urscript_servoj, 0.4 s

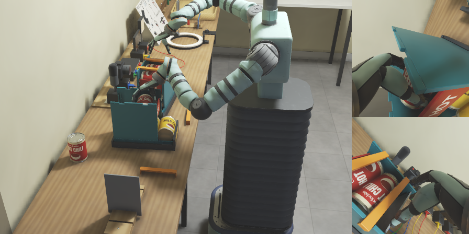R joints 82 67 -78 110 -143 76 -131, 528 -205 271, 0 0 -100, 100 0 0, 81, tips 13 -10 103, 18 89 104, 3 90 105. L joints 47 29 -42 100 50 -132 86, 530 189 191, 2 49 -87, -100 -6 -6, 78, tips 12 6 104, 18 -84 105, 3 -85 105. Torso joints 330. Base. Camera 149 1838 1177, 12 -84 -53, -99 -14 -1
servoj([1.4264, 1.1746, -1.3630, 1.9193, -2.4963, 1.3292, -2.2893]) # right
rq_move(0) # right
set_thumb([0.013, -0.010, 0.103]) # right
set_index([0.018, 0.089, 0.104]) # right
set_middle([0.003, 0.090, 0.105]) # right
servoj([0.8123, 0.4996, -0.7296, 1.7445, 0.8779, -2.2971, 1.5025]) # left
rq_move(7) # left
set_thumb([0.012, 0.006, 0.104]) # left
set_index([0.018, -0.084, 0.105]) # left
set_middle([0.003, -0.085, 0.105]) # left
set_torso([0.330])
set_base([0.000, 0.000, 0.0000])

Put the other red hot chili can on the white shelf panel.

servoj([1.4269, 1.1754, -1.3630, 1.9216, -2.4974, 1.3304, -2.2881]) # right
servoj([0.7845, 0.3794, -0.5402, 1.7716, 1.1248, -2.6653, 1.5422]) # left
rq_move(6) # left
set_thumb([0.012, 0.007, 0.104]) # left
set_index([0.018, -0.085, 0.105]) # left
set_base([0.000, 0.000, 0.0001])
